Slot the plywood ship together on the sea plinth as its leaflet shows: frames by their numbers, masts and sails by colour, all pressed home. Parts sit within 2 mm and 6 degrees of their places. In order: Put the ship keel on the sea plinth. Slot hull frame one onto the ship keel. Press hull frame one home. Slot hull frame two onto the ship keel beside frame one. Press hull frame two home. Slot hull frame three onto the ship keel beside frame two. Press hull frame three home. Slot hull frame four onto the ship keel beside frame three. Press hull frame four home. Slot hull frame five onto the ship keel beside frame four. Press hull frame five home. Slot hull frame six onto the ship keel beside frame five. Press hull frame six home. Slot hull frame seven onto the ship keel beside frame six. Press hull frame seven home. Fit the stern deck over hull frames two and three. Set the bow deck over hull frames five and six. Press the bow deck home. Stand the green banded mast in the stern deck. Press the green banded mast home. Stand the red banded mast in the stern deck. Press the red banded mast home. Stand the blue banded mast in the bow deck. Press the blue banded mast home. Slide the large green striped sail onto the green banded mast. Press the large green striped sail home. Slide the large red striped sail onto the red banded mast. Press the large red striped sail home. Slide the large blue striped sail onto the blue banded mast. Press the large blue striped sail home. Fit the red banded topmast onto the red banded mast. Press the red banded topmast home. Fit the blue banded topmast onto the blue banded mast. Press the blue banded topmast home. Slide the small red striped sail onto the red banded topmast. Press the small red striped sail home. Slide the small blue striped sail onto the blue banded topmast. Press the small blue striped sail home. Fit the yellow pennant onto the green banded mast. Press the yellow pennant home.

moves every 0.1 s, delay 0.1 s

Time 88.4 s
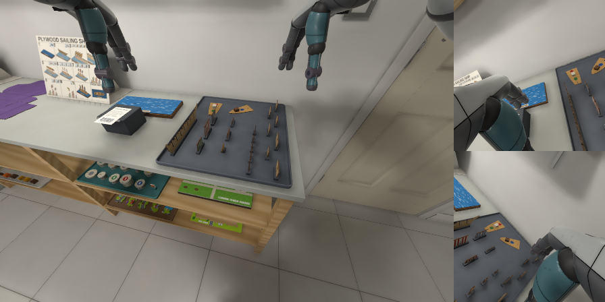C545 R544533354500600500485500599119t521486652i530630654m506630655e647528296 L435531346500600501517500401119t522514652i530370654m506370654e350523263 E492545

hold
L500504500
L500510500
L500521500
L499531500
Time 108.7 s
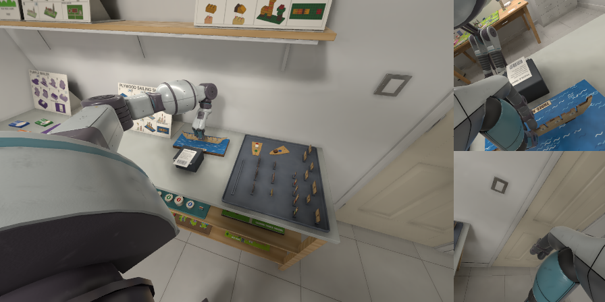C544 R640537275500600500573500568119t521486652i530630654m506630655e645542162 L460640427498599515520486597001t521460653i530440651m507439648e401568363 E548544

L500503500
L500502499
L501502499
L500502500
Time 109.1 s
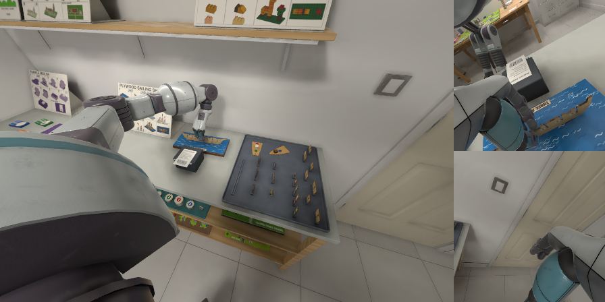C544 R640537275500600500573500568119t521486652i530630654m506630655e645542162 L460641427498599515519486597001t521460653i530440651m507439648e401568363 E548544

L500503500
hold
hold
hold
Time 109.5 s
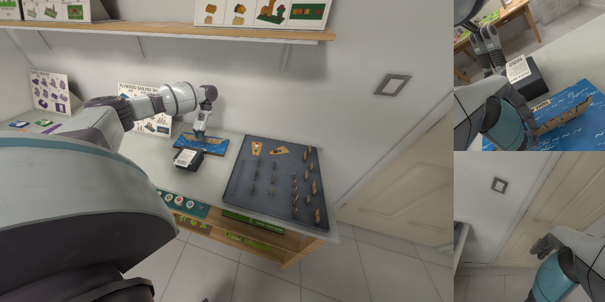C544 R640537275500600500573500568119t521486652i530630654m506630655e645542162 L460642427498599515519486597000t521460653i530440651m507439648e401569363 E548544

L500499501
L500497501
L500497500
hold
hold
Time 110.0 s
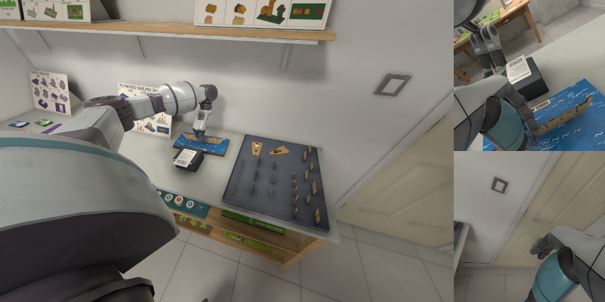C544 R640537275500600500573500568119t521486652i530630654m506630655e645542162 L460641427498599515519486597000t521460653i530440651m507439648e401568363 E548544

hold
L500500501500500501500
L500501501
L500502500
L500502499
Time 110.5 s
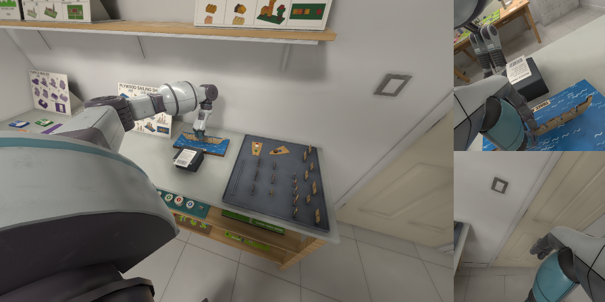C544 R640537275500600500573500568119t521486652i530630654m506630655e645542162 L460641427497599515519486597000t521460653i530440651m507439648e401569363 E548544

L500503499
L500503500
hold
hold
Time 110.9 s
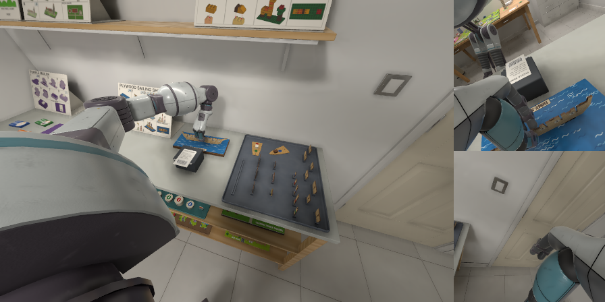C544 R640537275500600500573500568119t521486652i530630654m506630655e645542162 L460642427497599515519486597000t521460653i530440651m507439648e402569363 E548544

hold
L500499500
L500497500
hold
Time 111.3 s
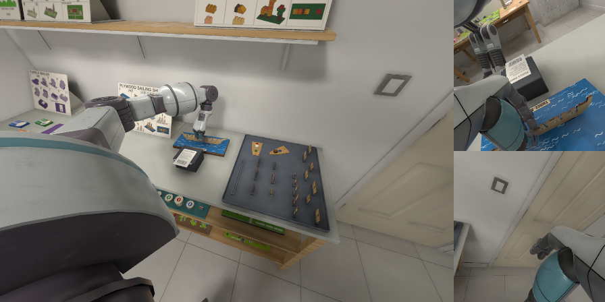C544 R640537275500600500573500568119t521486652i530630654m506630655e645542162 L460642427497599515519486597000t521460653i530440651m507439648e401569363 E548544

hold
hold
hold
L500501500500501501500
L500502500
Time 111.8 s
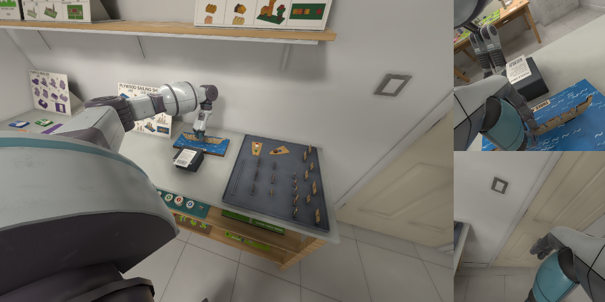C544 R640537275500600500573500568119t521486652i530630654m506630655e645542162 L460642427496599515520486597000t521460653i530440651m507439648e402569363 E548544

hold
L500502500
L500503499
hold
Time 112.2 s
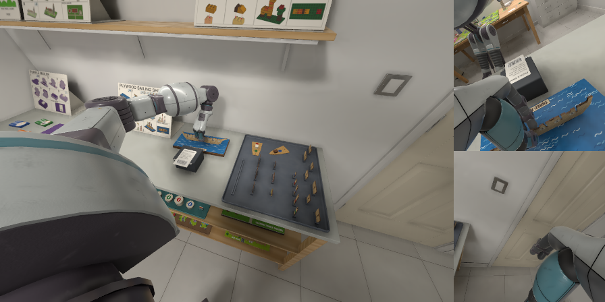C544 R640537275500600500573500568119t521486652i530630654m506630655e645542162 L460643427496599515520486597000t521460653i530440651m507439648e402569363 E548544

hold
hold
L500499501
L500497501
hold
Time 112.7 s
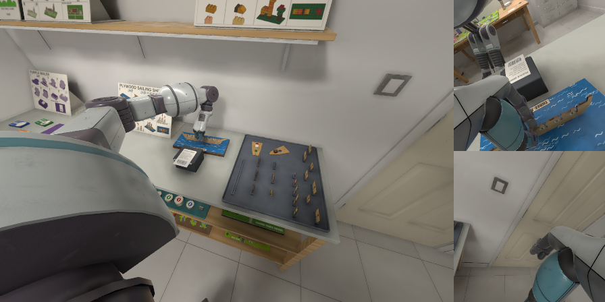C544 R640537275500600500573500568119t521486652i530630654m506630655e645542162 L460642427496599515520486597000t521460653i530440651m507439648e402569363 E548544

hold
hold
L497500500
L494500501501499500500
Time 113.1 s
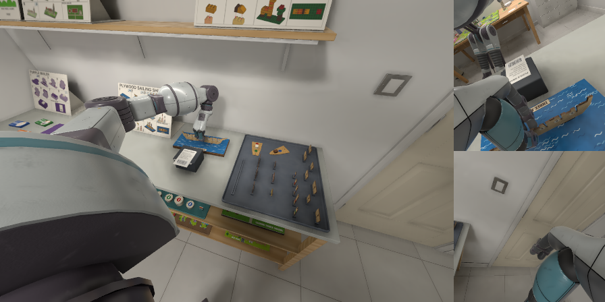C544 R640537275500600500573500568119t521486652i530630654m506630655e645542162 L460642427496599515520486597000t521460653i530440651m507439648e402569363 E548544

L495501501
L497501500
L499502500
L500502500
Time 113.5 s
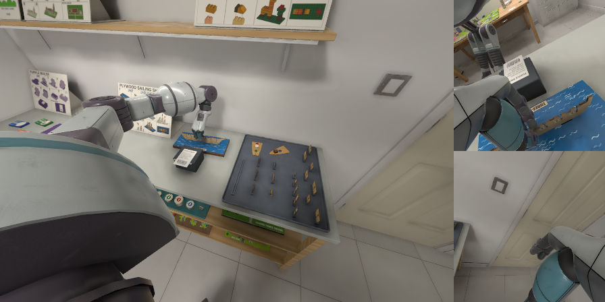C544 R640537275500600500573500568119t521486652i530630654m506630655e645542162 L458642427496599516519485597000t521460653i530440651m507439648e401568363 E548544

L501503500
L500503500
hold
hold
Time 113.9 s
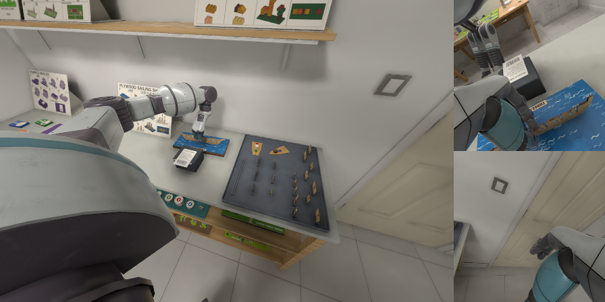C544 R640537275500600500573500568119t521486652i530630654m506630655e645542162 L458643428496599516519485597000t521460653i530440651m507439648e401569363 E548544

hold
Li499499499m499501499
Li499498500
Li499497500m499502499
Li500500499m500502499
Li501502499
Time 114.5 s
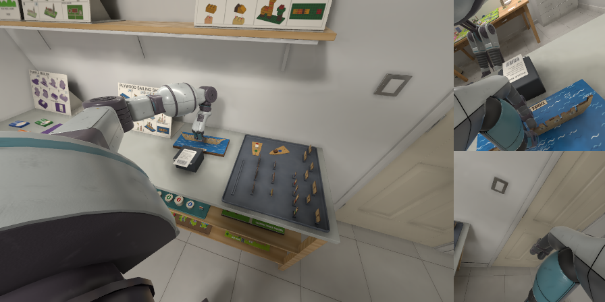C544 R640537275500600500573500568119t521486652i530630654m506630655e645542162 L458643428496599516520485597001t521460653i529439649m506439648e401569363 E548544

Lm501502499
Lt501490500i500507496m501507495
Lt503482495i500507495m501511492
Lt503482495i499510494m501511492
Li499511493
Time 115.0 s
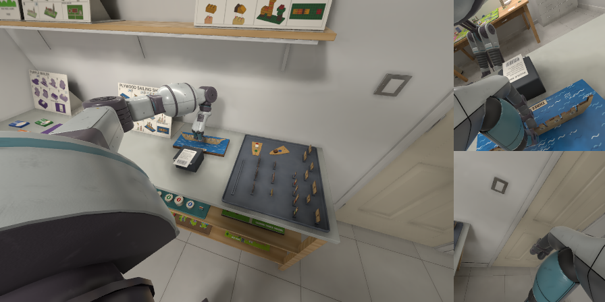C544 R640537275500600500573500568119t521486652i530630654m506630655e645542162 L458643428496599516520485597000t522459654i529442647m507441646e401569363 E548544

Li500511493m500511492
Li499511493
Lm500510493
hold
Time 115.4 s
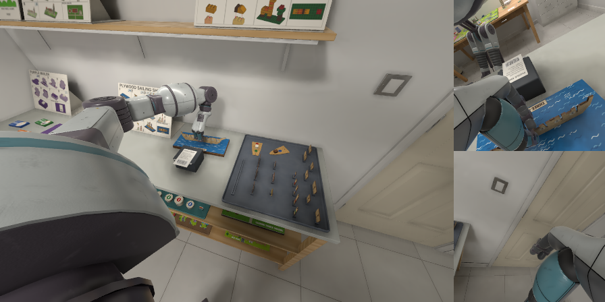C544 R640537275500600500573500568119t521486652i530630654m506630655e645542162 L458643428496599516520485597000t522460654i529443646m507442646e401569363 E548544

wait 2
L500502500
L500504500
L500506500
L500507500
